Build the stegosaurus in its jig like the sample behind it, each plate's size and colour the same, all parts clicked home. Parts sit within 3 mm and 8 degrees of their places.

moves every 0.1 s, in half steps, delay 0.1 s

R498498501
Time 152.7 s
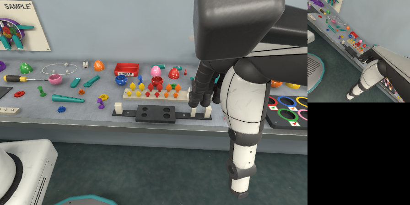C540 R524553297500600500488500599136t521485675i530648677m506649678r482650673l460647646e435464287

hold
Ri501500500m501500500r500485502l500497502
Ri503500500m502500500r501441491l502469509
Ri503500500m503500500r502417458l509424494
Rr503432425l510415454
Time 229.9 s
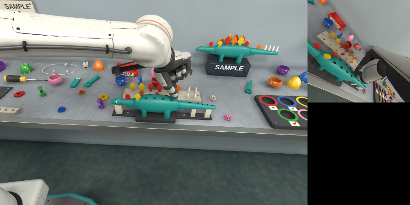C540 R519594378534594504513491599000t521557676i523576678m509564589r485561579l468560572e402524305

R497518500
hold
hold
R498506501t506534485i507465483
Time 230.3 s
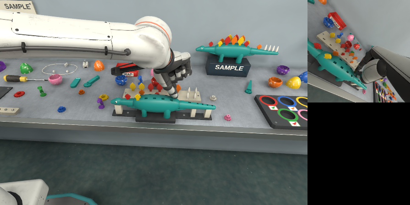C540 R519594378534594504513491599000t521557675i523576678m509564589r485561579l468560572e401524305

R498498501t502512496i502488495
Rt500499500i500501500
R497498500i500501500
Rt500499500i500501500
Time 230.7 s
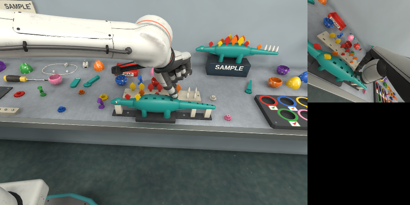C540 R519594378533594504513492599000t521555676i523578678m509564589r485561579l468560572e402524305

R499494498t500499500i500502500
R500490500t500496500i499504500m500499502r500499502l500499502
R498482501t501495500i499505500m500501505
R493468508m500500507r500497509l501497507
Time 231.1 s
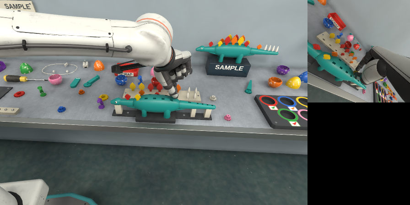C540 R519592378533594504513492599000t521551676i523582678m509563592r486560581l468559574e402524305

R486458518i500502500m500496508r500498506l502496506
R472474545m500498509l501498507
R457500569499500498500m499500507r500500503l501499506
R451526577499498498500m499501505l501501504
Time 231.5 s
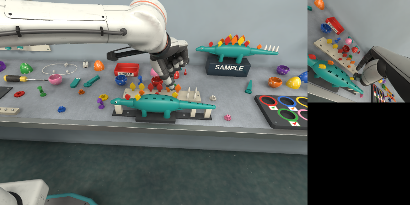C540 R514588387533594503513492599002t521549676i523584678m509561603r486558588l469555582e399523306

R452542568r500500503l501500502
R456560555r500500503
R462570542r500500503l500500501
R477566523t500500501r500500503
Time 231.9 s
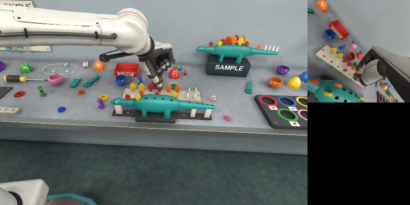C540 R504600400534594503512493599002t521549676i523584678m508562605r486558592l470555584e398523309

R491554507
R497530500
hold
hold
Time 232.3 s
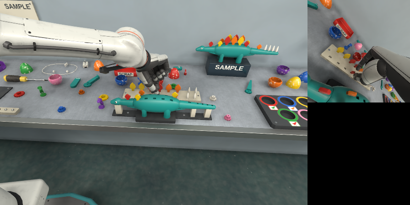C540 R503607401534594503512492599002t521549677i523584678m508562605r486558594l469556585e398524309

hold
R496514498
R496528498t500504500i500497500
R497522500t500506500i500495500
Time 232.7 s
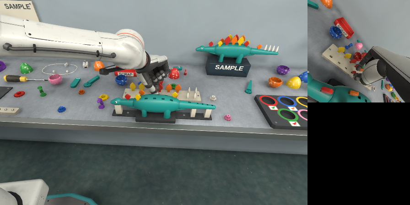C540 R503610400534594503512492599001t521550677i523583678m508562605r486558594l469556585e399524310

Rt500506500i500495500
Rt500506500i501495500
Rt500505500i501494500
R500498500t501517494i503483494m500500498r500500498l501500498
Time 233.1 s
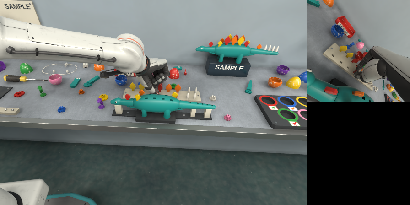C540 R503611401534594503512492599000t521556678i523579679m508562605r486558594l469556585e399524310

Rt504534484i506466483m501500495r500500496l501501496
Rt506547474i509455472r500500496
R499496498i509456473m500500495r500500496l501501496
R499482498t506546476i509454474m500500496r500500496l501501497
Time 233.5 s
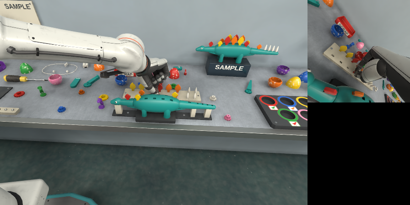C540 R503611401534594503512492599000t521559676i524577678m509562600r486558589l470557580e399524310

R499464498m500500496r500501496l501501497
R501440492m500500496r500501496l500501497
R508422481m500500496r500501496l500501497
R519418462i510453473m500500496r500501496l500501497
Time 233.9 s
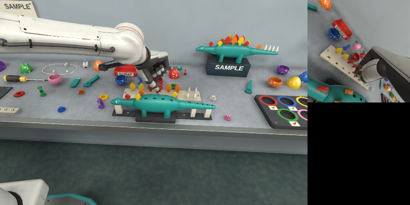C540 R504600399534594504512492599000t521559676i523578678m509562594r486558584l470558576e397523308

R528426442m500500496r500501496l500501497
R533434431
R533442426m500501497r499502498l500501498
R533464416
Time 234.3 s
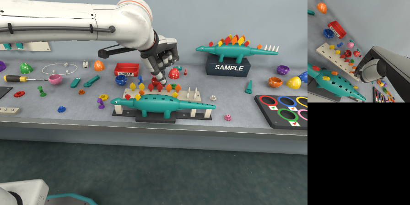C540 R511585385534594504512491599000t521559676i523578678m509562590r486560580l469559573e396522304

R529488414
R516520439
R503540475
R501532494497502500500
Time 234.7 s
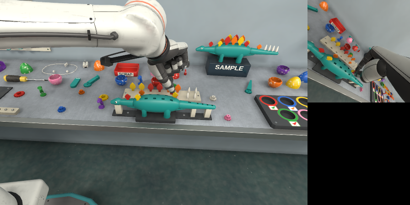C540 R515587372534594504512491599000t521559676i523578678m509563589r485561580l469560572e396522302

hold
hold
Rt508544477m500501500r500501499
R497500500503500500500
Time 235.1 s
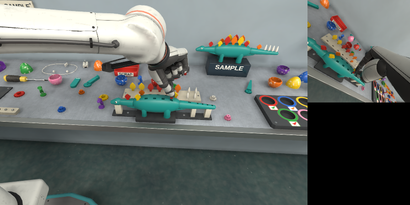C540 R515589372534594503512492599000t521559676i523577678m509563589r486561580l469560572e396522302

R499500498506498498500
R498504497
R497508500
R500508500
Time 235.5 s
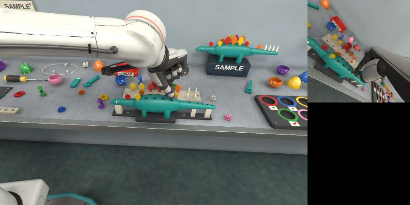C540 R515590372535593506511489599000t521559676i523577678m509564589r486561579l469560572e396522302

R500508500
R497510500
R497510500
R497508500
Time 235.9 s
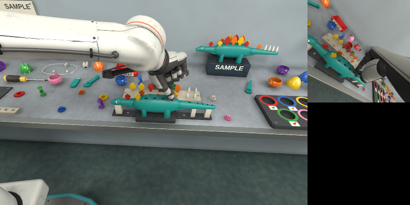C540 R515592372535594506511489599000t521559676i523577678m509564589r486561579l469560572e396522302

R499508498
R500508500
R498512501
R498516501
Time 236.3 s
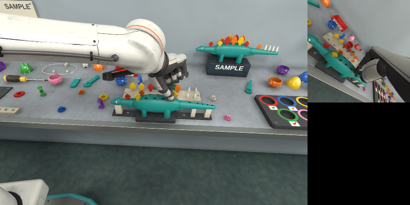C540 R515593372535593506512489599000t521559676i523578678m509564589r486561579l469560572e396522302

R499518498
hold
hold
R498508501t506534485i507463482
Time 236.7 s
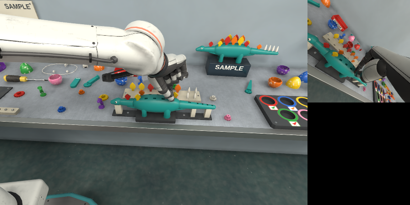C540 R515593372536593507511489599000t521559676i523578678m509564589r486561579l469560572e396522302

R497500500t502512496i502487495
R497498500t500499500i500501500
Ri500501500
R499498498t500499500i500502500
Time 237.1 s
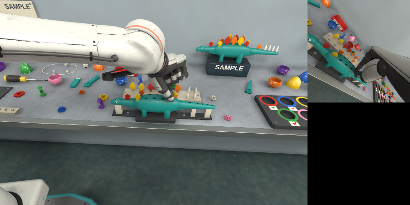C540 R515593372535594506512489599000t521556676i523580679m509564589r486561579l469560572e396522302

R499494498t500499500
R498490497t500494499i499504499m500499502r500499502l500499502
R496482498t501493500i499505500m500501505l501497506
R491468505t501495500i499504500m500500507r500497508l500498504
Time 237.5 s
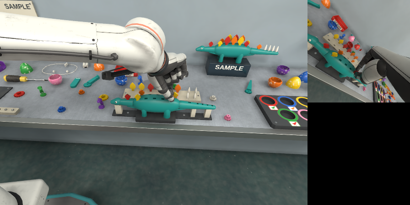C540 R515591372535594506511489599001t521552676i522583678m509564592r486560581l469558575e395522301

R482458516i500501500m500496508r500498505l501498507
R461472541498500501500i500498500m499498509r500496506l500500504
R441494564m499499507r500497505l500501504
R430504575497500500500i500499500m500500503l501500502
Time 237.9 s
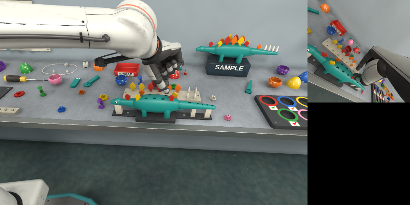C540 R507586380534594505512490599002t521550676i522584678m509562603r486556589l469557581e391521302

R427504575497500500500t500500501m500500503r500500503l501500502
R427508572r500501502l501499501
R431516571500500500500l500499501
R433524570r500501502l500499501
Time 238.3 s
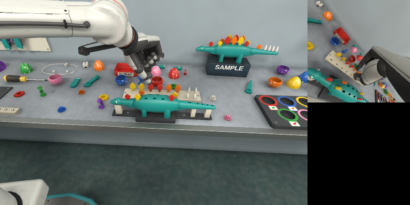C540 R492588396534594503512492599002t521550677i522583678m509561605r486556592l469557583e386521301

R435530569r500501502
R436538568r500501501l501499501
R443544560
R464548538
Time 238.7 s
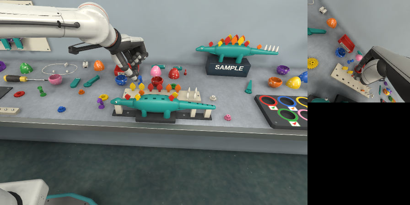C540 R479597410535594503512493599001t521550677i522583678m509562605r486557594l470555584e385521303

R484546515
R497530502
R499510498
hold
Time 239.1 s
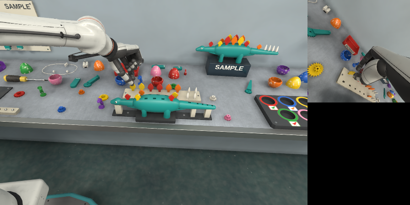C540 R476603413534594503512492599001t521550677i522583678m509562605r486557594l470555584e385521304

hold
R500516497
R500528497
R499522498
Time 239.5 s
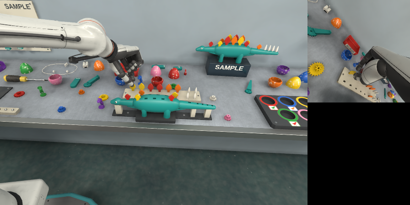C540 R477607412534594503512492599001t521550677i522583678m509562605r486557594l470555584e386521304

hold
R499500498
Rt500504500i500497500
Rt500506500i500495500
Rt500506500
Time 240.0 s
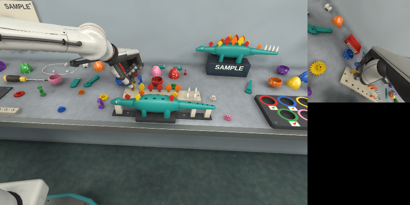C540 R476608412534594503512492599000t521552677i522582678m509562605r486557594l470555584e386521304

Rt500506500i501495500
Rt500501499i500498500
Rt502517493i503482493m500500498r500501498l500500499
Rt504534484i507466483m500499495r500500496l501500496
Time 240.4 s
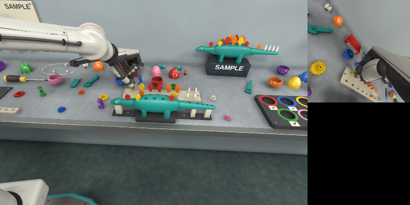C540 R476607412534594503512492599000t521556677i523579679m509562605r486557594l470555584e386521304

Rt506547475i509456474r500500496
Rt506546476i509457475m500500495r500500496l501501496
Rm500500495r500500496l501501496
R499496498r500500496
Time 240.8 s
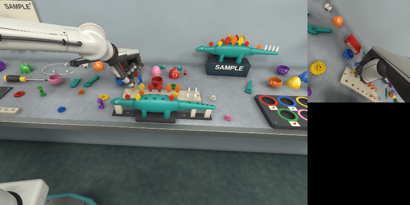C540 R477608412534594504512492599000t522558676i523577678m509561599r486557588l470556579e386521304

R499482498m500500496r500501496l500501497
R499462498t506544477m500500496r500501496l500501497
R502434496
R509416488m500501496r499501497l500501497
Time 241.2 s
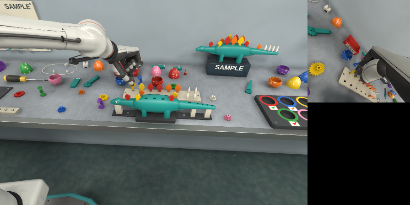C540 R476602412534594504512492599000t522558676i523577678m509561594r487558583l470557575e384521303

R526422462498502501500
R542438434m500501497r499502498l500501498
R551454422m500502498r500502498l500501499
R554462417
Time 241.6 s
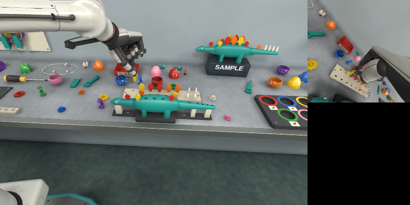C540 R483587402534594503512492599000t522558676i523577678m509563590r486559581l469559573e383520300

R553472412m500501499r500502499
R548484412
R536502426
R524516446497502500500
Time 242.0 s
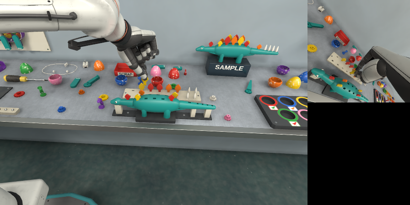C540 R494581384534594504512491599000t522558676i523577678m509564589r486561580l469559572e382520298

R511514471
R503506490
hold
hold
